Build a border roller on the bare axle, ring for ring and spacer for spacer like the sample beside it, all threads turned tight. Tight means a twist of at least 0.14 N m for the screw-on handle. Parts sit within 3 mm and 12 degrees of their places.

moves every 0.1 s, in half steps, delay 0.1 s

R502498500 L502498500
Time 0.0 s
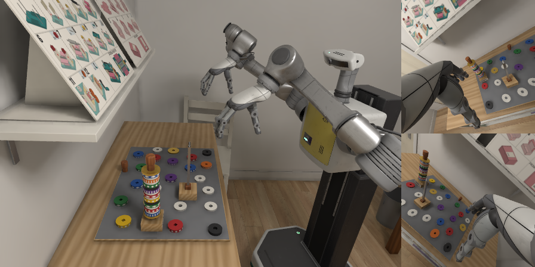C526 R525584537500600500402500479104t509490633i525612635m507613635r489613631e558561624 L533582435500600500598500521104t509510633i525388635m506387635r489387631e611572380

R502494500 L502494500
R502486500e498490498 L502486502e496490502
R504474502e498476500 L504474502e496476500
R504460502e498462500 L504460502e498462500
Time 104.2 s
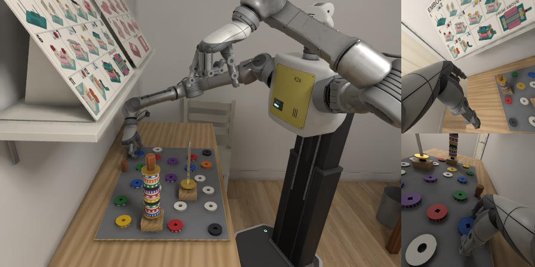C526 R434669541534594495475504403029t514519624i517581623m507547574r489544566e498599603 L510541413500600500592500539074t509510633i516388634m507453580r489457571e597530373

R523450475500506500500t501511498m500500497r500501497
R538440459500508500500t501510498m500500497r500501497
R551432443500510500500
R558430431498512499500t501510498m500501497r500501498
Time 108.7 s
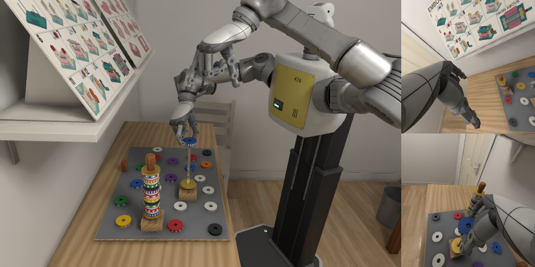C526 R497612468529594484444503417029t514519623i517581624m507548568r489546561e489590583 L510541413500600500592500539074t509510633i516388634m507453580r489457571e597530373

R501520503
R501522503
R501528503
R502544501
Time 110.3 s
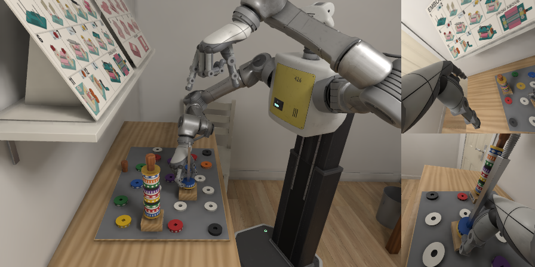C526 R497655468529594484444503417030t514519623i517581624m507548568r489546561e501614587 L510541412500600500592500539074t509510633i516388634m507453580r489457571e597530373

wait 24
Rt501506499i500494499
Rt500501500i500499500
Rt500500501i500501500
R501498503t500499501
Rt500499502i500501500
hold
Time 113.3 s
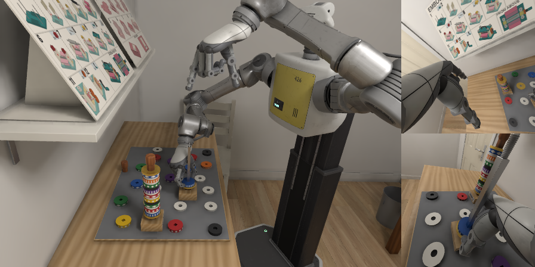C526 R497655469529594484444503417033t514516625i517583624m507548568r489546561e501614587 L510541412500600500592500539074t509510633i516388634m507453580r489457571e597530373

Rt499495504i500504504
Rt499496504i500507507m500499505r500499504
Ri500505505m500500506r500499506
Rt500499500m500500507r500499506
R502496501t500500499i500499499m500500507r500499506
R502494501t500500499
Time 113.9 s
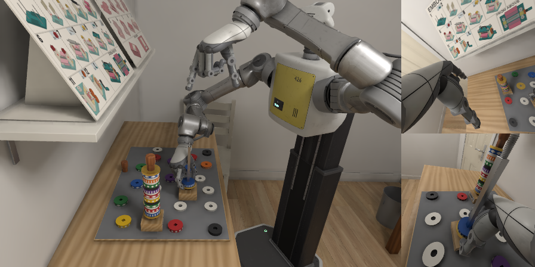C526 R497655469529594484444503417039t513513629i516589630m507547575r489545567e501614587 L510541412500600500592500539074t509510633i516388634m507453580r489457571e597530373

R498490506m500500504r500499503
R488488514
R475484529498498499500
R464484546498496499500
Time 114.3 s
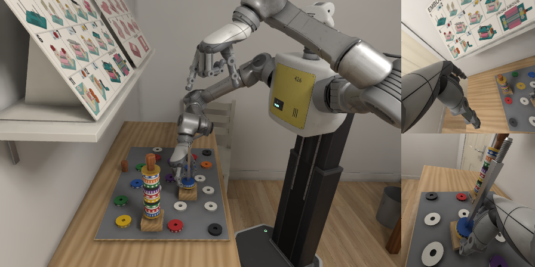C526 R495654470529594484444503417039t513513628i516589629m507547580r489543571e500612589 L510541412500600500592500539074t509510633i516388634m507453580r489457571e597530373

R456486566500494500500
R452488582501492498500
R450490592501492498500
R452492597500490500500
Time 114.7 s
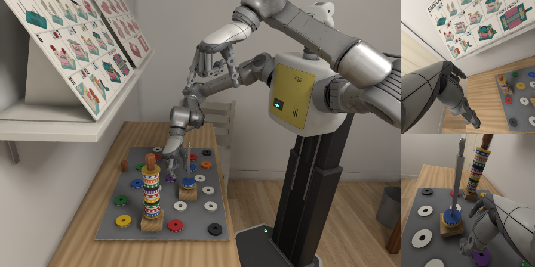C526 R486651484530594485448503415039t513513628i516589629m507547580r489543571e500602603 L510541413500600500592500539074t509510633i516388634m507453580r489457571e597530373

R453496600500490500500
R455496600500490500500
R457496601503490499500
R457498599503488499500
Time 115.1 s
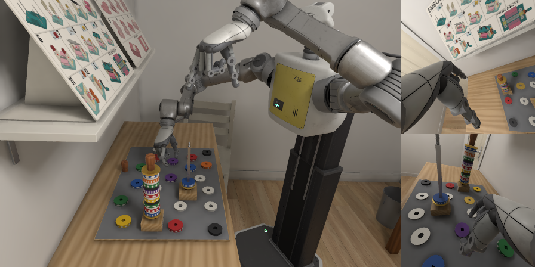C526 R476650505531594487454503411039t513513628i516589629m507547580r489543571e502590618 L510541413500600500592500539074t509510633i516388634m507453580r489457571e597530373

R457500599501488498500
R460504598501486498500
R462508599503486499500
R462514599502486501500
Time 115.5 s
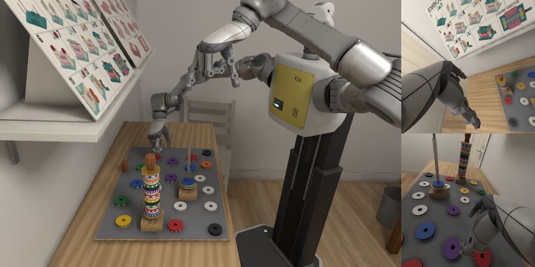C526 R467651526533594490463503407039t513513628i516589629m507547580r489543571e506583627 L510541413500600500592500539074t509510633i516388634m507453580r489457571e597530373

R464520598502488501500e510490517
R469526593501488498500
R472530586501490498500
R478532569502492501500
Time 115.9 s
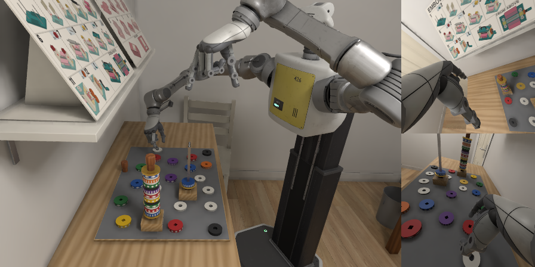C526 R459656546534594493471504405039t513513628i516589629m507547580r489543571e509582631 L510541413500600500592500539074t509510633i516388634m507453580r489457571e597530373

R487528549502494501500
R495522528
R498514514
R500506506
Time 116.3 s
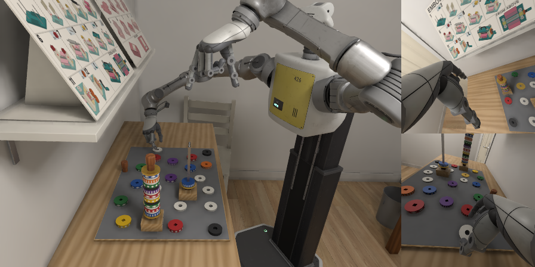C526 R456662555534594494474504404039t513513628i516589629m507547580r489543571e510585631 L510541413500600500592500539074t509510633i516388634m507453580r489457571e597530373

hold
R503498499
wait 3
R503498497
hold
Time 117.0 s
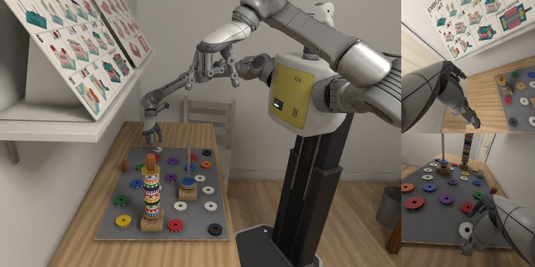C526 R456662556534594495474504404039t513513628i516589629m507547580r489543571e510585631 L510541413500600500592500539074t509510633i516388634m507453580r489457571e597530373

hold
hold
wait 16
R501514498500498500500t501503497i500497497
R501528498t501505495i500495495
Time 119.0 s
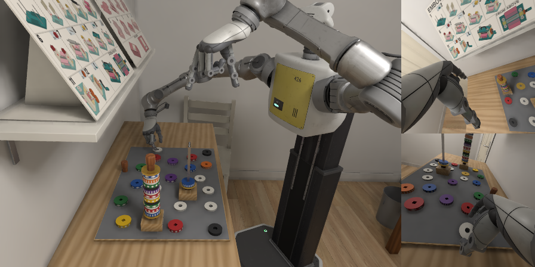C526 R456663555534594495474504404039t513513628i516589629m507547580r489543571e509585631 L510541413500600500592500539074t509510633i516388634m507453580r489457571e597530373

R501532498500498500500i500495495
R500524500t501503497i500495497
R502514501i500495499
R503506499t500502499i500495500
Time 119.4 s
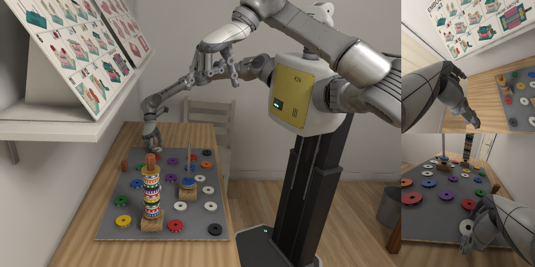C526 R455669555534594495475504403030t514518623i517582624m507547580r489543571e509589629 L510541413500600500592500539074t509510633i516388634m507453580r489457571e597530373

R503502499t500502500i500501500
Rt501503500i500502500
Rt500502501i501497500
Rt500505500i501492498m500500497r500500498
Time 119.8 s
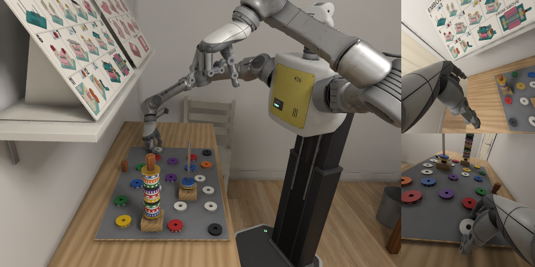C526 R456670555534594495475504403028t515520622i517580623m507547580r489543571e509590629 L510541413500600500592500539074t509510633i516388634m507453580r489457571e597530373

R502498501t500508499i502488497r500500497
R504496502t500508499i501490497m500500496
Rt500509498i501490498m500500497r500500497
R502496501t501508498i501492498m500500497r500500497
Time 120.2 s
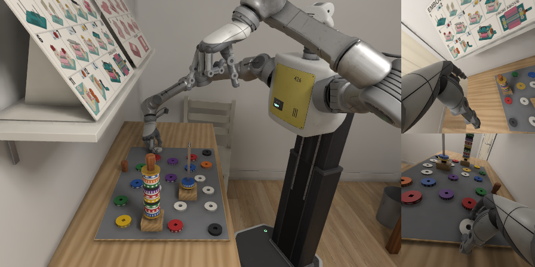C526 R456669555534594495475504403025t515521623i517576623m507547576r489543568e509589629 L510541413500600500592500539074t509510633i516388634m507453580r489457571e597530373

R503494499t500509498m500500497r500500497
R503492499t500511498i501490498m500500497r500501497
R503490499t501511498m500500497r500501497
R503486499t500510498i501490498m500500497r500501497
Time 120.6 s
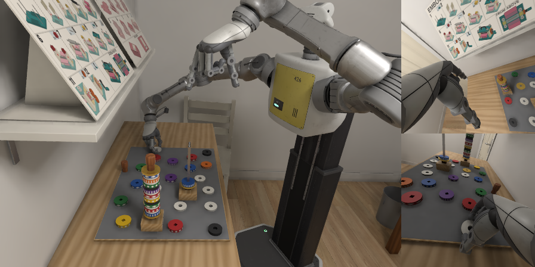C526 R456668555534594495475504403021t515523622i518574623m507547573r489544564e509589629 L510541413500600500592500539074t509510633i516388634m507453580r489457571e597530373

R504478495t500509498i501492498m500500497
R506468490t500506499i501495499m500501497r500501498e492482499
R514456476t500505499i501496499r500502499e491474501
R521446459t500504499m500501500r500501500
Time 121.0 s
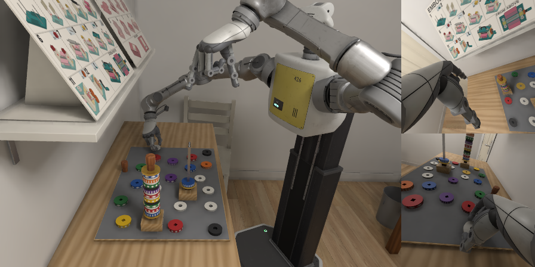C526 R456664554534594495475504403021t515524622i518574624m507548569r489545561e509585630 L510541413500600500592500539074t509510633i516388634m507453580r489457571e597530373

R529440439t500504500i500495499m500500501r500500501
R535438426t500504500i500495499r500500501
R535440419t500502501i500499501m500499511r500498510
R524460447t500504500i500498501m500499511
